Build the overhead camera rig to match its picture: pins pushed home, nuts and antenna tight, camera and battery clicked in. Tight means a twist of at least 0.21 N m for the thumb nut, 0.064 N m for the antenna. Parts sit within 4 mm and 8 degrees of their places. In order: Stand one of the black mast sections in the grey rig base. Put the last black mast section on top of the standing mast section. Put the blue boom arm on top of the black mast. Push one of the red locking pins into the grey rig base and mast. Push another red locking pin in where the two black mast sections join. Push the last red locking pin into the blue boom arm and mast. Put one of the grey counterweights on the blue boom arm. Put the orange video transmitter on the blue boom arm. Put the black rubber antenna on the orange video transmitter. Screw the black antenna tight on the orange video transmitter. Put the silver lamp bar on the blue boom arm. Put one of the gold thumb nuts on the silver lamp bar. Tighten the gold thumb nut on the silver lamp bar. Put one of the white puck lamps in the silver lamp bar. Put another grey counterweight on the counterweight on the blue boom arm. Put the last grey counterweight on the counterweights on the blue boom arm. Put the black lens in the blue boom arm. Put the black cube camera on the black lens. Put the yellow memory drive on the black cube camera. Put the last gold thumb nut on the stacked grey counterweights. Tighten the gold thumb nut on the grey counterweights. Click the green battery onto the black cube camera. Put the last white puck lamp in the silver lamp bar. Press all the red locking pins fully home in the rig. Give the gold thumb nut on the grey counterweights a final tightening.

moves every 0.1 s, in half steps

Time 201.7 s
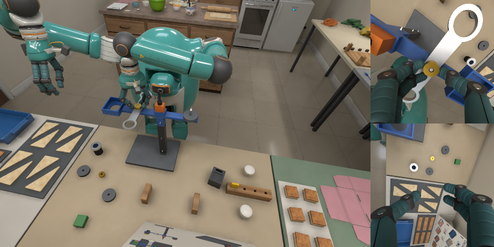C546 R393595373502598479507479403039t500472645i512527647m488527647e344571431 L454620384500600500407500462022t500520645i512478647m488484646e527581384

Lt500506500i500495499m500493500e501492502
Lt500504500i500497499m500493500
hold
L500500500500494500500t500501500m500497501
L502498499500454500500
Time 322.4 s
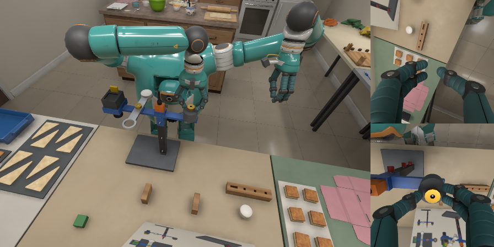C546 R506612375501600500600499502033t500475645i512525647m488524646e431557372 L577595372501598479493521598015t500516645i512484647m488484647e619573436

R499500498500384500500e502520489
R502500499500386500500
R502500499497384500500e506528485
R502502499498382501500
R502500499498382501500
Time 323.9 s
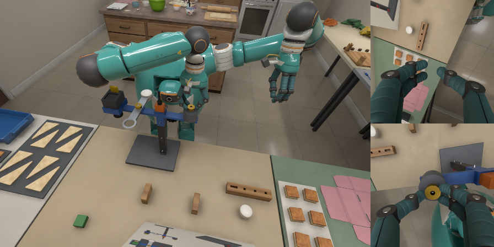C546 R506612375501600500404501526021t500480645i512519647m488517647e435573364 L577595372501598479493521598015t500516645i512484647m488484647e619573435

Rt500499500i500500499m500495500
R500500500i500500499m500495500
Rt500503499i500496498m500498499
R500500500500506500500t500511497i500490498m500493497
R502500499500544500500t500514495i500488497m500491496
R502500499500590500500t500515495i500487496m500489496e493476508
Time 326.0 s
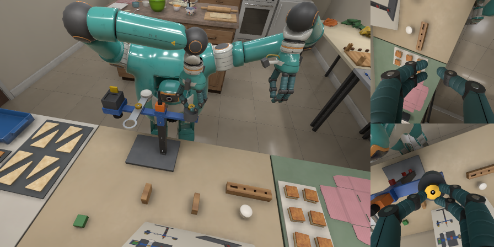C546 R505612374501600500585499447014t500483644i512518647m488511645e431546380 L577595372501598480493521598015t500516645i512484647m488484647e619573435

R501500502501618502500
R501500502500620500500e511462539
R501500502500620500500
R503500500500620500500e517464542
R503500500500618500500
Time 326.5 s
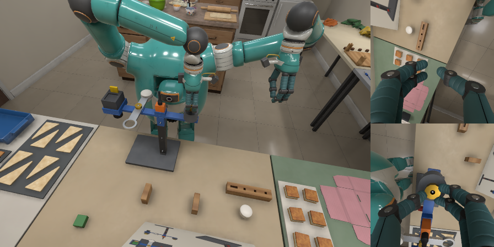C546 R505612375501600500491500400015t500483645i512518647m488510645e434536390 L577595372501598479493521598015t500516645i512484647m488484647e619573435

R503500500500616500500
R503500500502616499500t500517493i500483493m500493497e507490512
R503500498502616499500t500507498i500493498m500497499
R503500498500614500500t500499500i500501500m500501500
R502500499500578500500t500498500i500502500m500502500
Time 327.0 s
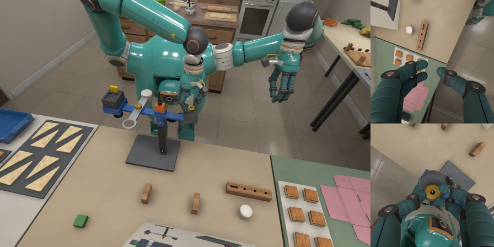C546 R506612375501600500408501460017t500482645i512519647m488511646e438531397 L577595372501598479493521598015t500516645i512484647m488484647e619573436

R502500499500534500500t500497500i500503500m500503500
Rt500497500i500503500m500504500
Rt500494500i500506500m500511500
Ri500504500m500513501
Rt500497500i500502500m500513501
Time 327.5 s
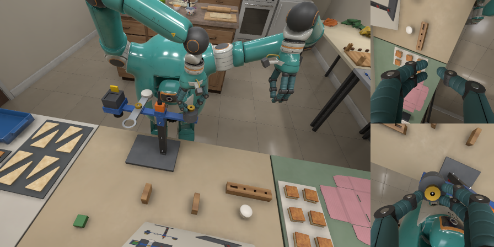C546 R506612375501600500403501474031t500475645i512525647m488521646e439531399 L577595372501598479493521598015t500516645i512484647m488484647e619573436

Rm500504501
R500500503500496500500
R500502503500460500500m500498500e477526455
R500502503500414500500e465548426
R499502498500388500500
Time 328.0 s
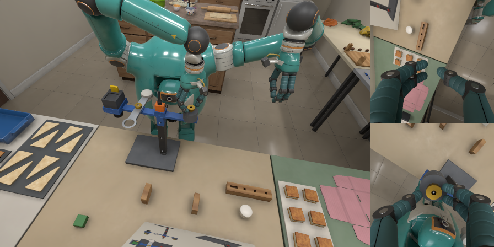C546 R506613375501600500416501446034t500474645i512525647m488525647e435536391 L577595372501598479493521598015t500516645i512484647m488484647e619573435

R500500500497382500500
R502496503497382500500e485532466
R500500503498384501500
R500500500500382500500e492534469
R499506498500382500500
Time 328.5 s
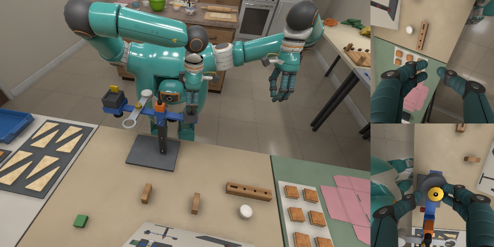C546 R506612376501600500510500400034t500474645i512525647m488525647e431546380 L577595372501598479493521598015t500516645i512484647m488484647e619573436

R499502498498382501500e493536470
R500498500498382501500
R500498500498382501500e499534476
R499502498498382501500
R500502500498382501500e502532479
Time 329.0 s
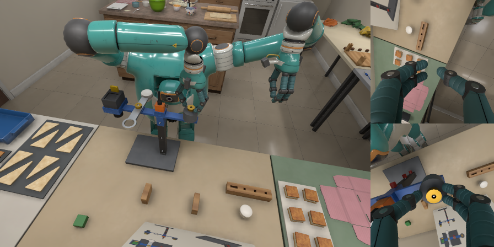C546 R506612375501600499593498463034t500474645i512525647m488525647e431556373 L577595372501598479493521598015t500516645i512484647m488484647e619573435

R500500500498382501500
R500500500498384501500e502522489
R502500499498386501500
R502498499498386501500e505524486
R502504499500384500500
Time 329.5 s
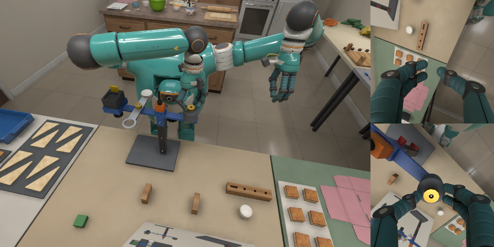C546 R506612375501600500577499564034t500474645i512525647m488525647e432563369 L577595372501598479493521598015t500516645i512484647m488484647e619573436

R502502499498382501500e506530485
R502498499497382500500
R501498502498382501500
R501502502498382501500e510528490
R503500500497382500500
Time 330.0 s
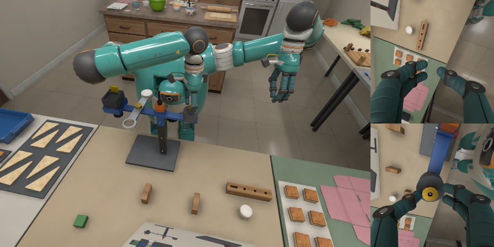C546 R506613375501600500478500598034t500474645i512525647m488525647e434571365 L577595372501598479493521598015t500516645i512484647m488484647e619573436

R503500500497382500500t500501500i500498500m500498500e502502499
R501502502498382501500t500505500i500494500m500495500
R500498500498382501500m500495500e506514495
R500500500498416501500t500505500i500494500m500495500
R500500500497464500500t500505500i500494500m500495500
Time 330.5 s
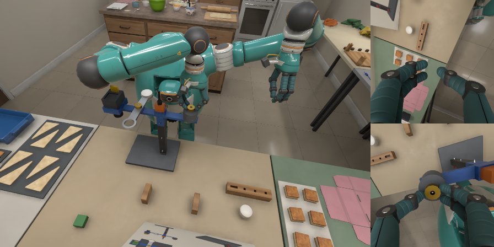C546 R506612375501600500406501534024t500479645i512520647m488520647e435574364 L577595372501598479493521598015t500516645i512484647m488484647e619573436

Rt500505500i500499500m500495500
Rt500499500m500495500
Rt500499500m500495500
Rm500495500
Rm500497500
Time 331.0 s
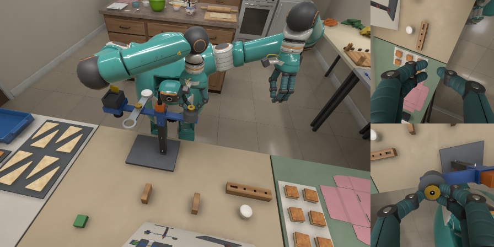C546 R506612375502600499405502531020t500479646i512519647m488514647e435575364 L577595372501598479493521598015t500516645i512484647m488484647e619573436

Rt500509497i500492497m500494497
Rt500514495i500488496m500491496
Rt500516494i500487496m500489495
Ri500487496
hold
R502500499502530499500e493472510
R502500499503578500500e488454517
R500500497503608500500
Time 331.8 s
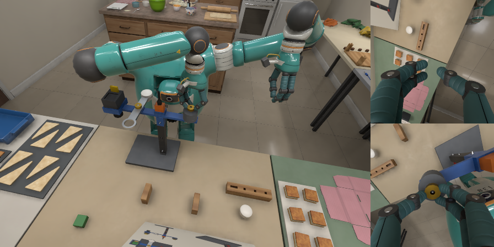C546 R507613375501600500423501563016t500482645i512518647m488512646e434570366 L577595372501598479493521598015t500516645i512484647m488484647e619573436

R500500497502618499500e491468512
R498500497502618499500
R496500498502618499500t500515494i500486495e492468516
R497500500503618500500t500517493i500484494m500490496
R497502500503618500500t500519491i500483493m500488495
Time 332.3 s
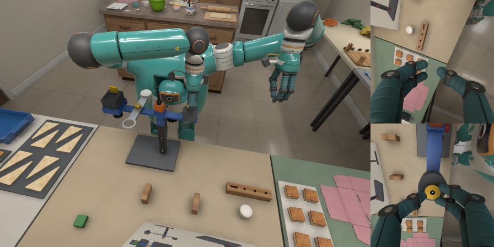C546 R506612374501600500520500598015t500482645i512518647m488511646e432561369 L577595372501598479493521598015t500516645i512484647m488484647e619573436

R499502498502618499500t500520491i500482493m500487495
R497502500502618499500m500488495
R497502500502618499500e496468518
R496502501503618500500
R497500502503618500500e500466523
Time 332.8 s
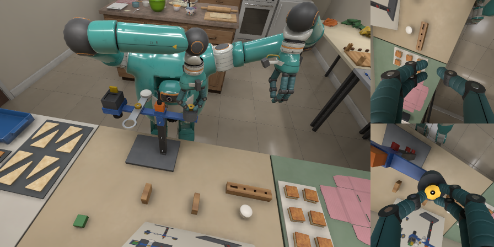C546 R506613374501600500596499527014t500483645i512518647m488510645e431554374 L577595372501598479493521598015t500516645i512484647m488484647e619573435

R497500502500618500500
R498500501500618500500e500462530
R498500501502620499500
R500500503502618499500e504464532
R501500502502618499500i500481492m500490496
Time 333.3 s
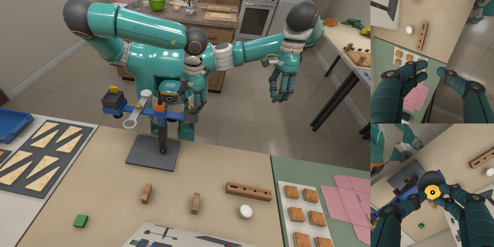C546 R505613374501600500568499427014t500483645i512518647m488509645e431545381 L577595372501598479493521598015t500516645i512484647m488484647e619573436

R501500502502618499500e513462538
R503500500502618499500
R503498500500618500500
R503498500500618500500e518464544
R503498500502616499500
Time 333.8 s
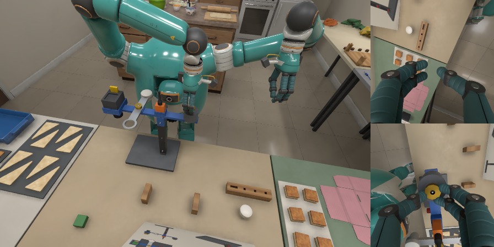C546 R505613375501600500466500406014t500483645i512518647m488510645e435535391 L577595372501598479493521598015t500516645i512484647m488484647e619573435

R504498499502614499500e509486518
R504500499500612500500t500510496i500490497m500495498e503500500
R503500498500612500500t500499500i500499500m500499500
R503500498502592499500t500498500i500501500m500501500
R503500498500548500500t500498500i500503500m500503500
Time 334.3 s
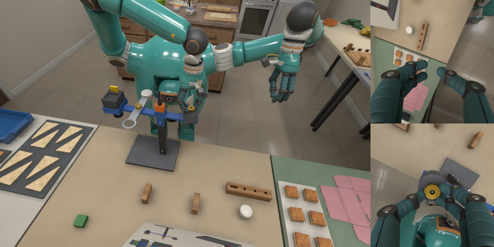C546 R506613375501600500404501471018t500480645i512519647m488511646e437532396 L577595372501598479493521598015t500516645i512484647m488484647e619573435

Rt500497500i500504500m500504500
Rt500494500i500506500m500511500
Rt500494500m500514500
R500500500t500497500i500502499m500514500
Rm500506500
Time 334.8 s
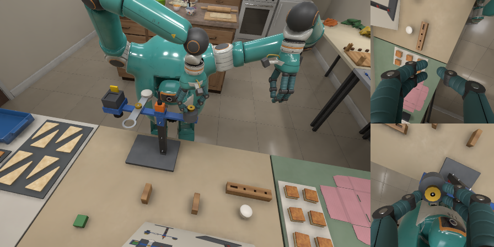C546 R506613375501600500404501473034t500474645i512525647m488526646e438532397 L577595372501598479493521598015t500516645i512484647m488484647e619573435

Rm500501501
Rm500498500
R498500501m500498500
hold
hold
hold
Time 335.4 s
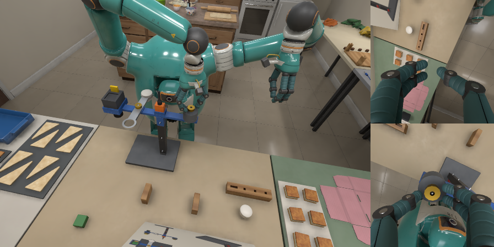C546 R506613375501600500404501472033t500474645i512524646m488525646e438532397 L577595372501598479493521598015t500516645i512484647m488484647e619573435

R501500502500452500500e481524462
R501500502499402498500
R498502497499382498500
R499498498497382500500e483534460
R501500502498382501500
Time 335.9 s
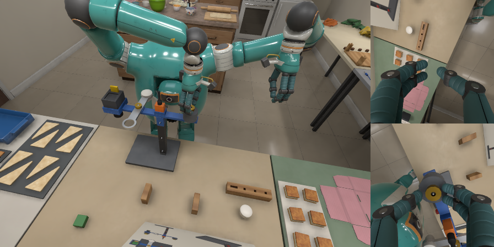C546 R506613375502600500462500408033t500474645i512524646m488525646e432540386 L577595372501598479493521598015t500516645i512484647m488484647e619573435

R501500502498382501500e492534466
R499502498498382501500
R499500498497382500500e493534470
R500500500497382500500
R500500500498382501500e498534474
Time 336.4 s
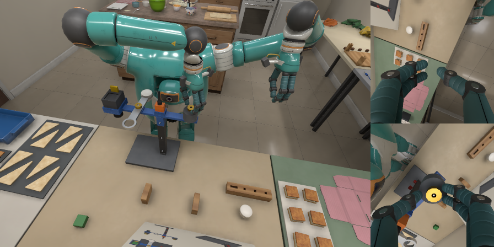C546 R506613375502600499565498424033t500474645i512524646m488525646e430549377 L577595372501598479493521598015t500516645i512484647m488484647e619573436

R500502500498382501500
R499500498498382501500
R499500498498382501500e502534479
R502500499498382501500
R503500500497382500500e503520488
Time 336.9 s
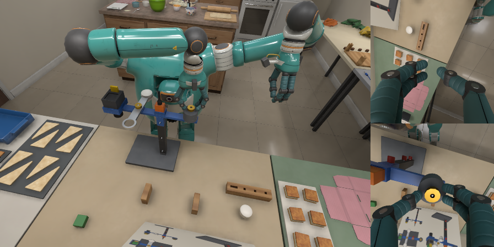C546 R506613375502600500597498523033t500474645i512524646m488525646e431559371 L577595372501598479493521598015t500516645i512484647m488484647e619573436

R502502499497384500500
R499500498496386501500e503524488
R500500500497382502500
R503500500498382501500e509528488
R503502500498382501500
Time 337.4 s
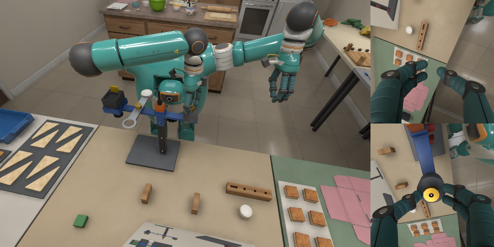C546 R506613374502600500525499597033t500474645i512524646m488525646e432566367 L577595372501598479493521598015t500516645i512484647m488484647e619573436

R502498499497382500500
R500500500497380500500e509530488
R501500502497382500500
R501500502496382501500t500503500i500498500m500498500e508516494
R501502502497380502500t500504500i500496500m500496500e506512495
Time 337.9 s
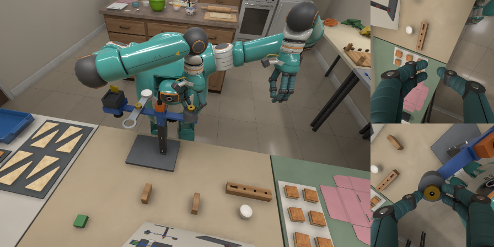C546 R506613374502600500425502566031t500476645i512524646m488524646e434574364 L577595372501598479493521598015t500516645i512484647m488484647e619573436

R501500502498386501500t500504500
R501500502498426501500t500504500i500496500m500496500
Rt500504500i500496500m500496500
R500500500500494500500t500504500m500496500
Rt500504500i500501500m500496500
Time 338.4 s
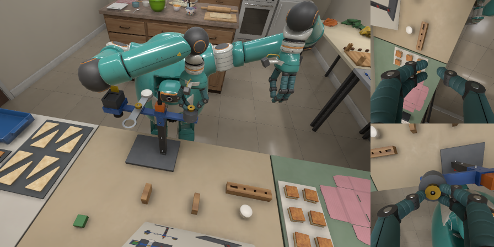C546 R506613375502600500404502527021t500481645i512520646m488518646e435576363 L577595372501598479493521598015t500516645i512484647m488484647e619573436

Rt500499500m500496500
Rm500496500
Rm500496500
Rm500499500
Rt500506498i500496499m500497499
Rt500511496i500493498m500494497
hold
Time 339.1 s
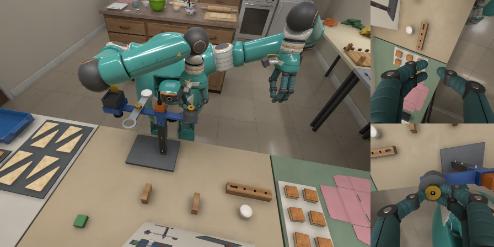C546 R506613375502600500404502527019t500482645i512520646m488515646e435576363 L577595372501598479493521598015t500516645i512484647m488484647e619573435

R500500500500504500500t500510497i500492498m500492497e497492502
R502500499500540500500t500512496i500490497m500491497e487462512
R500500497502586499500t500513495m500490496
R499500496502612499500t500514495i500489497m500489496e488462514
R498500497503618500500t500515494i500488496m500488496
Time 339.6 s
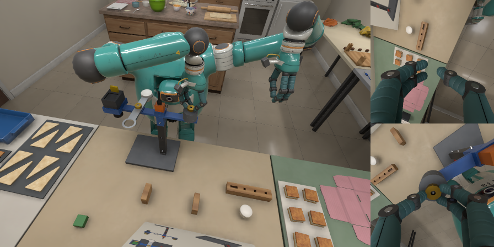C546 R507613374502600500431502572017t500483645i512519646m488514646e433569366 L577595372501598479493521598015t500516645i512484647m488484647e619573436

R498500497503618500500t500517493i500486496m500487495e491468514
R498500497502620499500t500519491i500485494m500486494
R496500498502618499500e492468516
R497500500503614500500
R496500501503616500500i500485495
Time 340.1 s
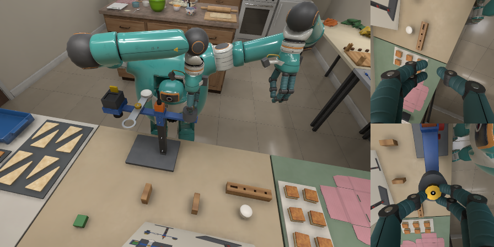C546 R506613374502600500531500595016t500483644i512519646m488513646e431561370 L577595372501598479493521598015t500516645i512484647m488484647e619573436

R496502501502618499500
R496502501502618499500
R496500501503618498500e496470518
R497500502503618498500
R498500504503618500500e499464526
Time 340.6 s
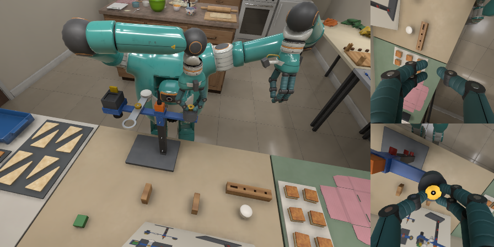C546 R505613374502600500599498516016t500484644i512519646m488513645e430554374 L577595372501598479493521598015t500516645i512484647m488484647e619573435

R500500503503618500500
R500500503502620499500e504462529
R500500503502620499500
R501500502502620499500e508462534
R501498502502618499500
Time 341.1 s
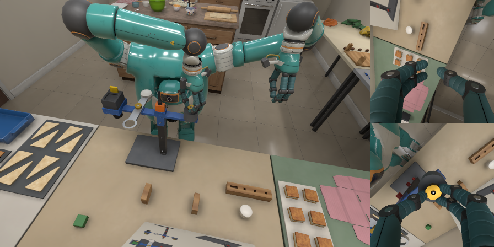C546 R505613374502600500559499419015t500484644i512519646m488513645e431544382 L577595372501598479493521598015t500516645i512484647m488484647e619573435

R501498502502618499500e514462539
R503500500502618499500
R504500499502620499500e520466540
R504500499502618499500t500518492i500484494m500487495
R504498499502614499500t500517493
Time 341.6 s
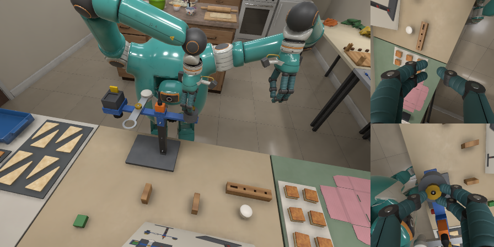C546 R505613375502600500455501411015t500484644i512519646m488513645e435535392 L577595372501598479493521598015t500516645i512484647m488484647e619573435

R503498498502614499500t500508497i500492498m500494498e511490514
R503500498502614499500t500499500i500500501m500501500
R502500496502588499500t500499500i500502500m500502500
R503500498500544500500t500498500i500503500m500503500
Rt500497500i500504500m500503500
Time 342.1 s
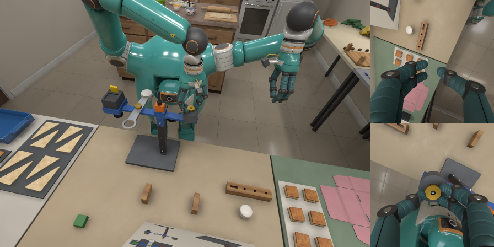C546 R506613375502600500404502472021t500481645i512521646m488516646e438531397 L577595372501598479493521598015t500516645i512484647m488484647e619573435

R499500498t500495500i500505500m500507500
Rt500495500i500503500m500509500
Ri500501500
Rm500503500
R501502502500472500500t500499501e486520468
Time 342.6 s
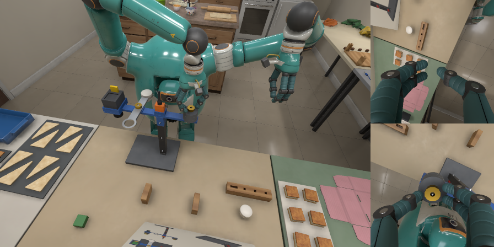C546 R506613375502600499404502473033t500475645i512525647m488525646e438531397 L577595372501598479493521598015t500516645i512484647m488484647e619573435

R501502502500426500500m500500501
R499502498500394500500
R500500500498384501500
R500500503498382501500e487534462
R500500503498380501500
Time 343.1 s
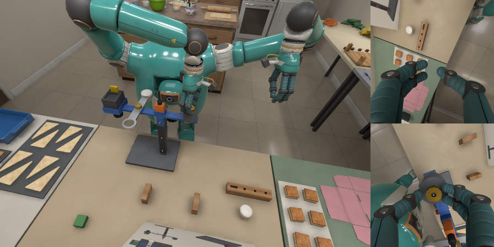C546 R506613375502600500462501407033t500475646i512525647m488525647e433541385 L577595372501598479493521598015t500516645i512484647m488484647e619573435

R500500500498382501500
R499502498500382500500e493536468
R499500498500382500500
R498500501497382500500
R500500500497382500500e498534474
